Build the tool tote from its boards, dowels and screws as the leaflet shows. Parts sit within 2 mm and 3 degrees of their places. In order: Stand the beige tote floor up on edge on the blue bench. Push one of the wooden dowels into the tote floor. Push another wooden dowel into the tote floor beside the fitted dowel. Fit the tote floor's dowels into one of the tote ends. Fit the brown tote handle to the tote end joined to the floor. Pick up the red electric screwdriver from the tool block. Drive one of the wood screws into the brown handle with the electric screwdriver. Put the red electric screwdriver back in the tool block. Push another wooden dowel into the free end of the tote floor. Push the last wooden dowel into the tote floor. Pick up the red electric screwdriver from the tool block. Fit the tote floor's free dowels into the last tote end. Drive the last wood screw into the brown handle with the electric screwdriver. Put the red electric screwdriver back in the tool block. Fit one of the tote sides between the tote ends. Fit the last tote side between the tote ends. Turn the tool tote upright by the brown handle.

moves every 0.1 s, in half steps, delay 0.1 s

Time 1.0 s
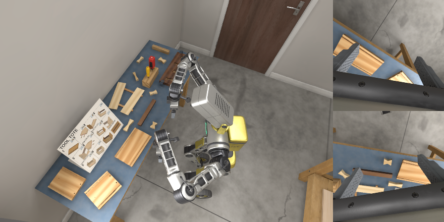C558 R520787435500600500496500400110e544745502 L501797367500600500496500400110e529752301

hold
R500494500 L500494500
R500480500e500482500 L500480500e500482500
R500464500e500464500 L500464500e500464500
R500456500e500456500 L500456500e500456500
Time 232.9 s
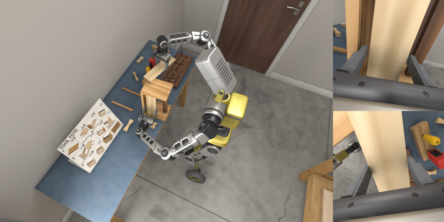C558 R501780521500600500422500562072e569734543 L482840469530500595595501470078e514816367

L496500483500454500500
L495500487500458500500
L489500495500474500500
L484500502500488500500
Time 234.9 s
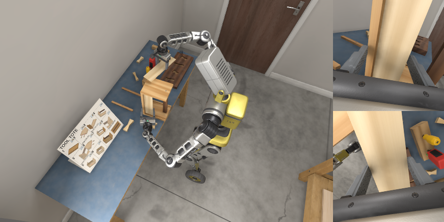C558 R501780521498600498422500562072e571735546 L475840468497500600600501503078e521819358

R501520474449498537500 L547478473500508500500
R500514476448498538500 L552464481500512500492
R498510479448496538500 L555456485500516500500
R500508485447496536500 L558454488500520500496e493464471
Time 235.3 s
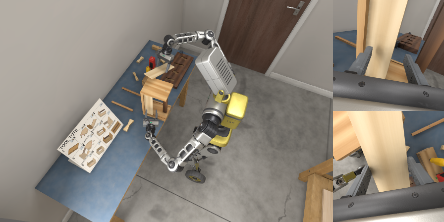C558 R500784515472588461420501560072e585748560 L485834462503500600600501497063e524814349

R499504487448496534500 L557458494500524500500e488466482
R499500488450496535500 L555462500501528498500e485474494
R503502488450496535500 L553468504501532498500
R509506489452496534500 L550476507500534500500
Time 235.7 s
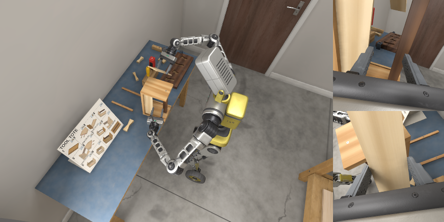C558 R500785512454556431418502556072e597764567 L497825461522500598598500478059e520808347

R518514488458496530500 L530486507500522500500
R527522483466498527500 L510496502500508500497
R534530478472500523500
R543538473479500519500
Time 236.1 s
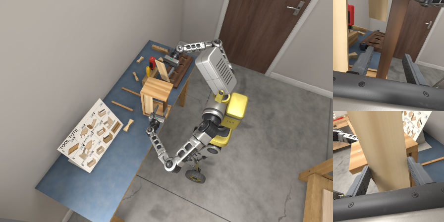C558 R505788509447523419416500555072e606776568 L503822462535500594594500465056e518807349

R552548471485500515500e546526499
R559556465489500510500e543518497
R565564461494500508500
R571570459499502508500
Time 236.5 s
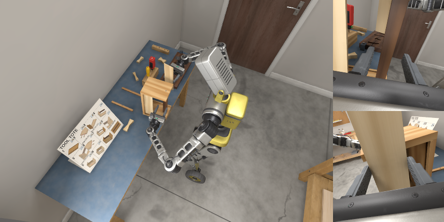C558 R517800502444508417417498556072e616782568 L503823462535500594594500465056e518807349

R572570460499502506500
R569570458499502506500
R558572453498504505500
R541574450497506503500
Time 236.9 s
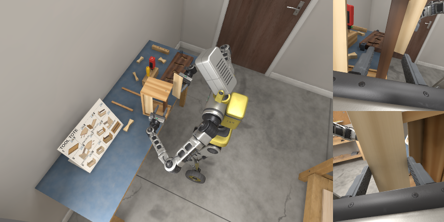C558 R532815493442505419419495558072e624786566 L503822462535500594594500465056e518807349

R513576445494508499500
R490574443490510498500
R476556459492508499500
R474534480498506499500
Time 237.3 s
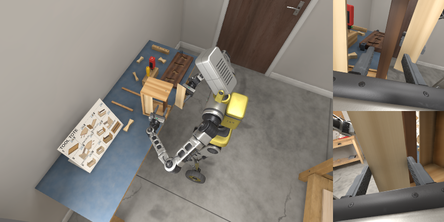C558 R534832481437500422422499563072e620801562 L503823462535500594594500465056e518807349

R483516495e494524489
R495504498500500500500
R500500500 L500500500
hold
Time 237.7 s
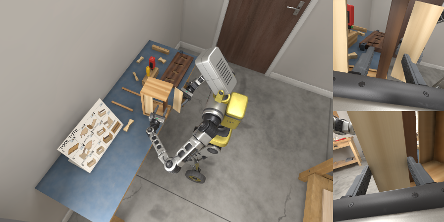C558 R531835480436500424424499564072e619805560 L503822462535500594594500465056e518807349

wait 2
R499498502
L502498501
hold
L500500500
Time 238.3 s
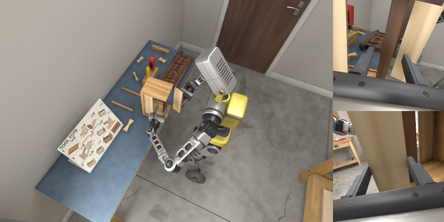C558 R531834480436500424424499564072e619804560 L503822462535500594594500465056e518807349

hold
hold
R489496504500502500500
R479494508
R479496508500502500500
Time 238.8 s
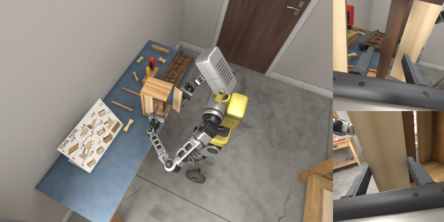C558 R528834481435500424424499565072e618804560 L503822462535500594594500465056e518807349

R485500504
R492502503
R496504500
R497506501
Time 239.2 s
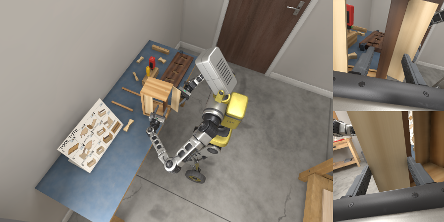C558 R526834481435499424424499565072e617805560 L503822462535500594594500465056e518807349

R498506499
R497504497
R497502497499498497500
R498502499499488497500
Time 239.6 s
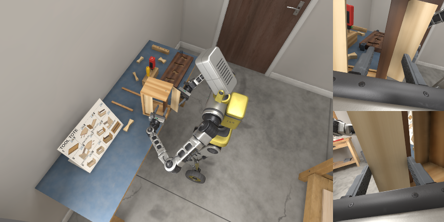C558 R526834481435500424424499565072e616806560 L503822462535500594594500465056e518807349

R500502504501476498500
R501502507500470500500
R501502507500468500500
R503502508501468498500
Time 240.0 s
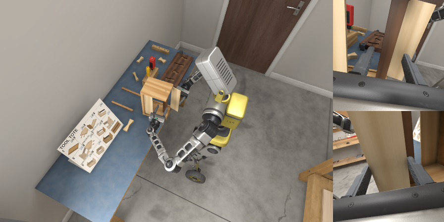C558 R526834483451499413413499549072e608801562 L503822462535500594594500465056e518807349

R503502508503470499500
R496502509503482499500
R488500508
hold
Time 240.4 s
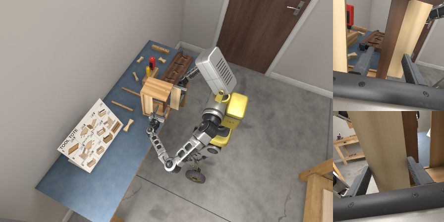C558 R525834484464500407407500536072e602800562 L503822462535500594594500465056e518807349

R497500503
hold
hold
R485500504500500500500
R469500510e473498497
